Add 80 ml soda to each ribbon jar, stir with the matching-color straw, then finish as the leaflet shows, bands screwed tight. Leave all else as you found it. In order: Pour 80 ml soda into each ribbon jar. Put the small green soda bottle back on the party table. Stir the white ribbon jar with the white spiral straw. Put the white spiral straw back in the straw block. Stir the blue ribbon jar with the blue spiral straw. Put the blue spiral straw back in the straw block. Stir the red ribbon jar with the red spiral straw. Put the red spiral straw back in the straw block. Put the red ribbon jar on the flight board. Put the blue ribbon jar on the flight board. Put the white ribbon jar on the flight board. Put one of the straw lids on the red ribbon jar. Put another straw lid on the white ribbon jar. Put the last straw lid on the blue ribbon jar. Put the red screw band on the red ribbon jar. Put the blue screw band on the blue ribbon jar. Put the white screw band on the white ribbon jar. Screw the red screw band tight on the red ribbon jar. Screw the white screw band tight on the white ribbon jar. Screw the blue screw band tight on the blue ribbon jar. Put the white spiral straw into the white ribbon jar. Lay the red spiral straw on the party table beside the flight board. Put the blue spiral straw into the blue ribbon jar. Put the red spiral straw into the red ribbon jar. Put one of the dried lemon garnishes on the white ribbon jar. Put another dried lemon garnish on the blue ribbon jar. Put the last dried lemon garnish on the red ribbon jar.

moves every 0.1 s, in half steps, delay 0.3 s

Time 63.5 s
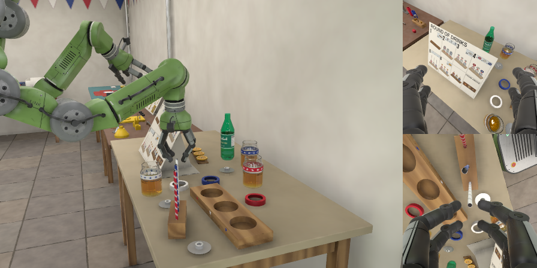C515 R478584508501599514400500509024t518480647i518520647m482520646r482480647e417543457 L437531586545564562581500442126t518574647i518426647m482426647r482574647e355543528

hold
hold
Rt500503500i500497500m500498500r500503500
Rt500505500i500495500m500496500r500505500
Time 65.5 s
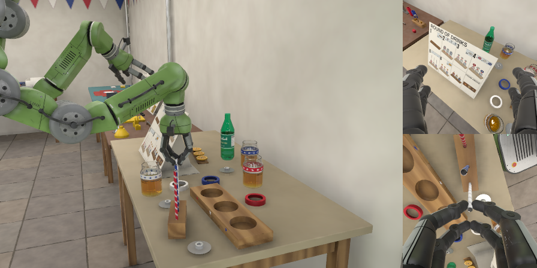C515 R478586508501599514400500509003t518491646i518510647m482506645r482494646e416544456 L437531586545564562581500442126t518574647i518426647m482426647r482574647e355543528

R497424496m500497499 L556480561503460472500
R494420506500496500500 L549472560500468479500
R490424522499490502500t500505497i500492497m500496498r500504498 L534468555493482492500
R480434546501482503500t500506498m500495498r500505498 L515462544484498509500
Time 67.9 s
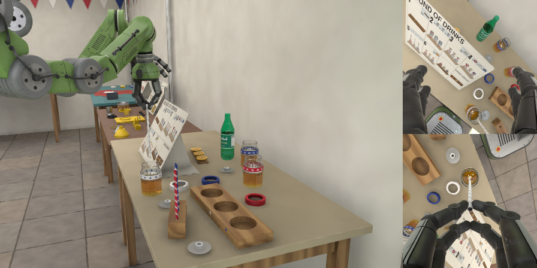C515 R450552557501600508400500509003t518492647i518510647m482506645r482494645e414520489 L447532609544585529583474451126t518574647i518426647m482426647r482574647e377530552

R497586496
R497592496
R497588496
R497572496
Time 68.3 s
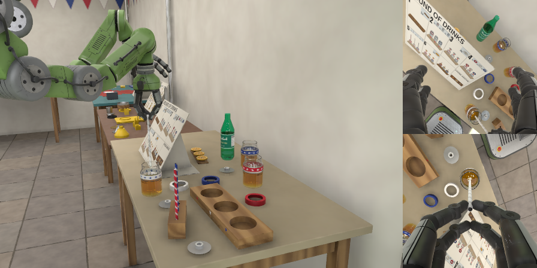C515 R450563557501600508400500509003t518492647i518510647m482506645r482494645e414524488 L447532609544585529583474451126t518574647i518426647m482426647r482574647e378530552

R498550499
R496524512
R491506520
R477496506
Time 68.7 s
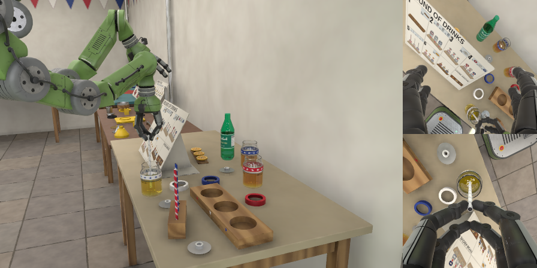C515 R450581557501600508400500509003t518492647i518510647m482506645r482494645e412534486 L447532609544585529583474451126t518574647i518426647m482426647r482574647e378530552

R465498481
R483498459
R512498452
R539498469
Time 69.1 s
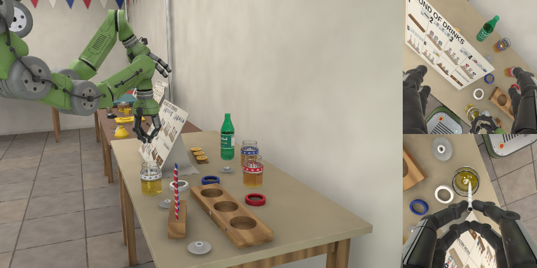C515 R447583559501600508400500509003t518492647i518510647m482506645r482494645e411534487 L447532610544585529583474451126t518574647i518426647m482426647r482574647e378530552

R550500495
R540498528
R516498547
R483498545
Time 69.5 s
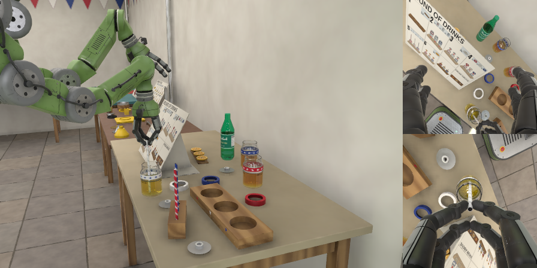C515 R451583552501600509400500509003t518492647i518510647m482506645r482494645e411538481 L447532609544585529583474451126t518574647i518426647m482426647r482574647e378530552

R455498528
R446496496
R455496465
R484498449
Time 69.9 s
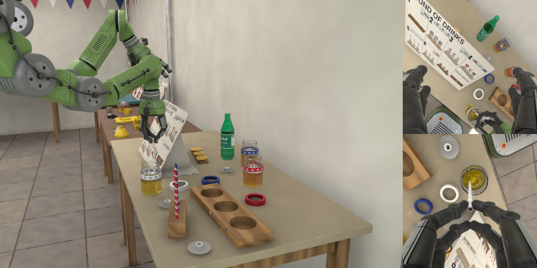C515 R452583561501600508400500509003t518492647i518510647m482506645r482494645e414532488 L447532610544585529583474451126t518574647i518426647m482426647r482574647e378530552

R515500447
R541500470
R551500498
R539498530
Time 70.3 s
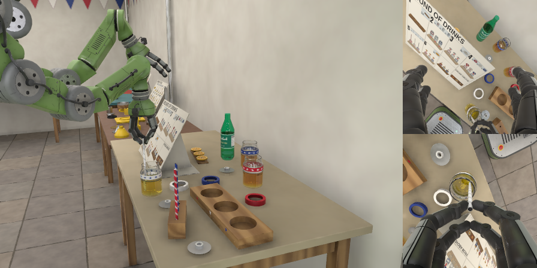C515 R445582554502600509400501509003t518492647i518510647m482506645r482494645e409537483 L447532609544585529583474451126t518574647i518426647m482426647r482574647e378530552

R516498547
R482496542
R455496526
R446498494i499491496
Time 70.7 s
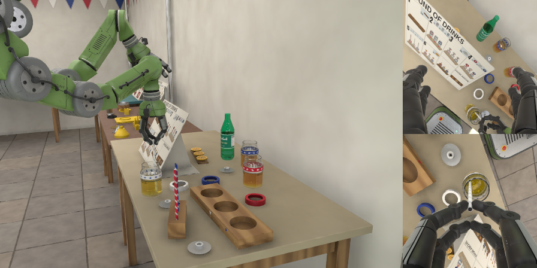C515 R455583556501600508400500509003t518492647i518510647m482506645r482494645e414535484 L447532609544585529583474451126t518574647i518426647m482426647r482574647e378530552

R457498466i499491497
R483498450i499491497
R516500449i499491497
R541500470i499490496
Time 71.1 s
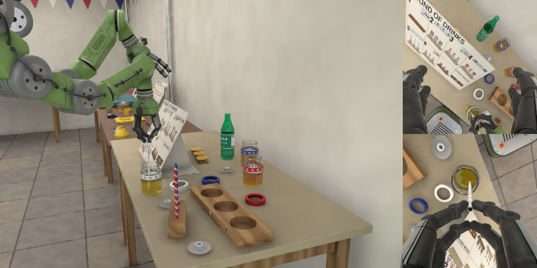C515 R446583560501600508400501509003t518492647i518510647m482506645r482494645e411534487 L447532610544585529583474451126t518574647i518426647m482426647r482574647e378530552

R551500498i499490496
R538498527i499490496
R516498547i499490496
R481496544i499490496
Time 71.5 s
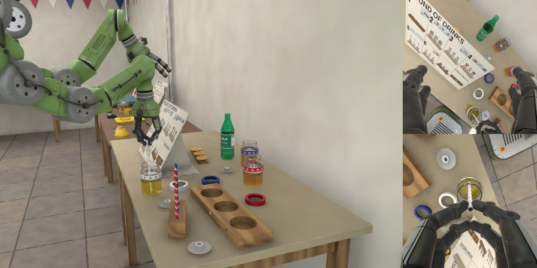C515 R451583552501600509400500509003t518492647i518510647m482506645r482494645e411538481 L447532609544585529583474451126t518574647i518426647m482426647r482574647e378530552

R456496527i499490496
R448498495i499490496
R457498466i498490496
R484498449i498490496
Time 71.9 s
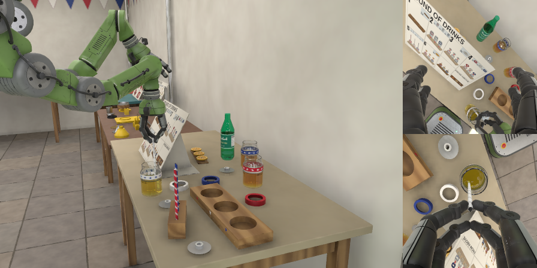C515 R452583561501600508400500509003t518492647i518510647m482506645r482494645e414532488 L447532610544585529583474451126t518574647i518426647m482426647r482574647e378530552

R514498448i498490496
R538500471i498490496
R551500498i498490496
R540500528i498490496
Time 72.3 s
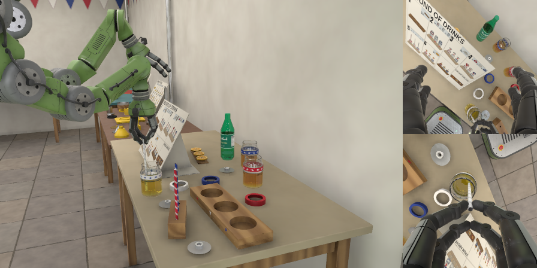C515 R446582554502600509400501509003t518492647i518510647m482506645r482494645e409537483 L447532609544585529583474451126t518574647i518426647m482426647r482574647e378530552

R516498547i498490496
R481496544i498490496
R456496527i498490496
R448498495i498490496
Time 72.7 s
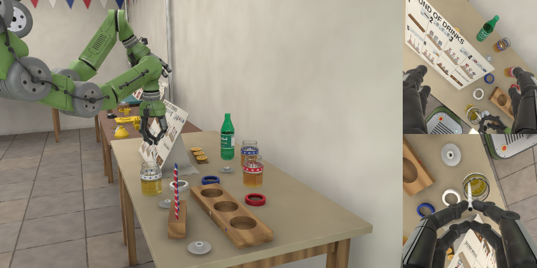C515 R454583556501600508400500509003t518492647i518510647m482506645r482494645e414535484 L447532609544585529583474451126t518574647i518426647m482426647r482574647e378530552

R456496467i498490496
R486498454i498490496
R517498459i498490496
R527500487i498490496
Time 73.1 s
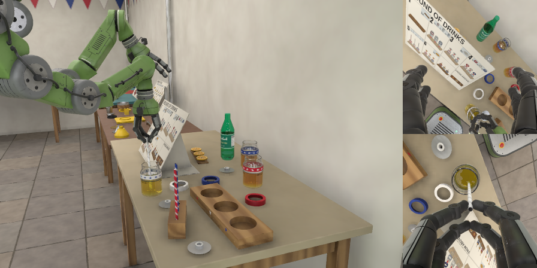C515 R446583560501600508400501509003t518492647i518510647m482506645r482494645e411534488 L447532610544585529583474451126t518574647i518426647m482426647r482574647e378530552

R519500515i498490496
R509500516i498490496
Ri498490496
Ri498490496
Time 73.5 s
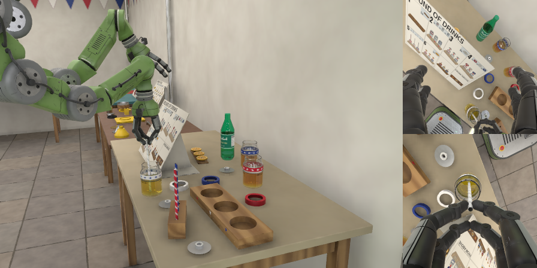C515 R449583555501600509400500509003t518492647i518510647m482506645r482494645e411537483 L447532609544585529583474451126t518574647i518426647m482426647r482574647e378530552

Ri498490496
Ri498490496
Ri498490496
R501498498i498490496
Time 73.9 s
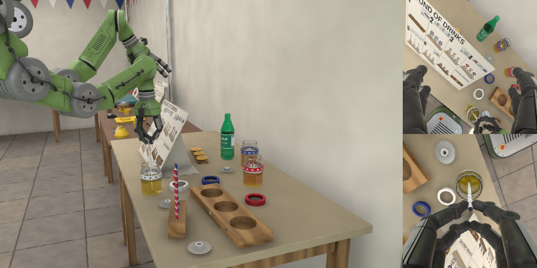C515 R450583557501600508400500509003t518492647i518510647m482506645r482494645e412535485 L447532610544585529583474451126t518574647i518426647m482426647r482574647e378530552

R501498498t501506497i498490496
Ri498490496
Ri498490496
Ri498490496
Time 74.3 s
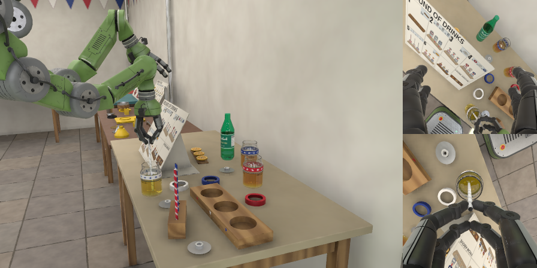C515 R450583557501600508400500509003t518492647i518510647m482506645r482494645e412535485 L447532609544585529583474451126t518574647i518426647m482426647r482574647e378530552

Ri498490496
R499486497i498490496
R499460497i498490496
R499432497i498490496
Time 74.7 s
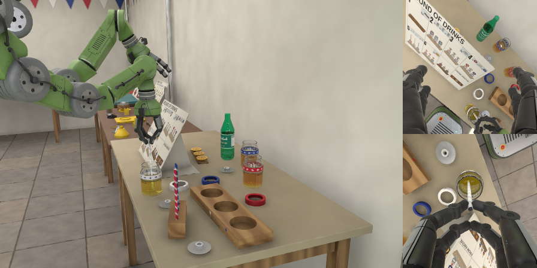C515 R450583557501600508400500509003t519492647i518510647m482506645r482494645e412535485 L447532609544585529583474451126t518574647i518426647m482426647r482574647e378530552

R497408496i498490496
R499400493i498490496
R504406488i498490496
R514428474499504502500i498490496
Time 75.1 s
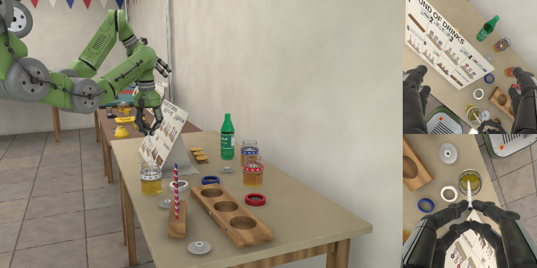C515 R450572556501600509400500509003t519492647i518510647m482506645r482494645e413532486 L447532609544585529583474451126t518574647i518426647m482426647r482574647e378530552

R528462452499508502500i498490496
R541492431497510501500i498490496
R549512417497512501500i498490496
R553522410500514500500i499490496
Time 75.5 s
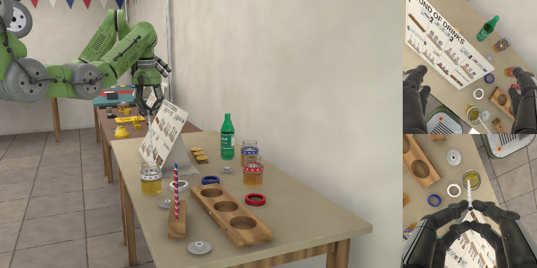C515 R452555553501600509401500511003t519492647i518510647m482506645r482494645e414523486 L447532609544585529583474451126t518574647i518426647m482426647r482574647e378530552

R554524411500514500500i499490496
R554524411498514499500i499490496
R553524410498514499500
R552524412500514500500
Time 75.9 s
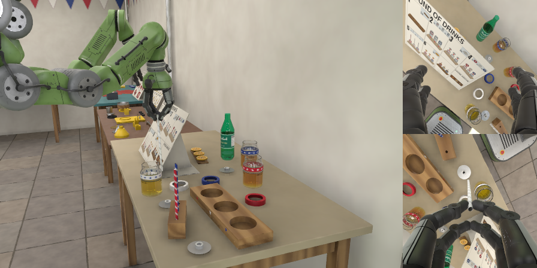C515 R463558535502600509402500520003t519492647i518510647m482506645r482494645e417526476 L447532609544585529583474451126t518574647i518426647m482426647r482574647e378530552

R552526415499514502500
R540528433497510501500
R520532463498506499500
R506526485
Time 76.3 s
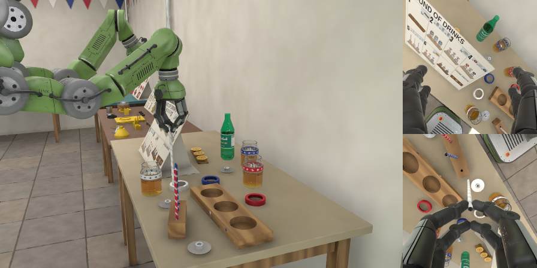C515 R475563516503600509405500530003t519492647i518510647m482506645r482494645e419531466 L447532609544585529583474451126t518574647i518426647m482426647r482574647e378530552

hold
hold
hold
hold
